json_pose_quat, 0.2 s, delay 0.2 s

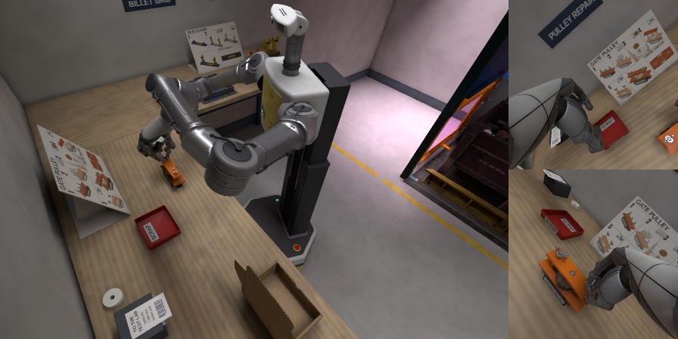R 585 -60 100, 0 -1 -100, 75 66 0, 13, tips 16 35 134, 26 64 135, 7 64 135, -11 43 71. L 571 159 318, 0 0 -100, -96 -26 0, 22, tips 15 -24 122, 17 -77 124, 7 -47 80, -11 -43 72. Base. Camera 461 879 938, -22 -66 -72, -96 27 4
{"right": {"position": [0.585, -0.060, 0.100], "rotation": [0.002, 0.412, 0.911, -0.002], "gripper": 0.013, "thumb": [0.016, 0.035, 0.134], "index": [0.026, 0.064, 0.135], "middle": [0.007, 0.064, 0.135], "ring": [-0.011, 0.043, 0.071]}, "left": {"position": [0.571, 0.159, 0.318], "rotation": [0.002, 0.795, -0.606, 0.001], "gripper": 0.022, "thumb": [0.015, -0.024, 0.122], "index": [0.017, -0.077, 0.124], "middle": [0.007, -0.047, 0.080], "ring": [-0.011, -0.043, 0.072]}, "base": [0.000, 0.000, 0.000]}

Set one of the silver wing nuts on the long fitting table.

{"right": {"position": [0.585, -0.060, 0.109], "gripper": 0.000, "thumb": [0.016, 0.041, 0.132], "index": [0.026, 0.062, 0.134], "middle": [0.007, 0.062, 0.134], "ring": [-0.011, 0.043, 0.065]}}
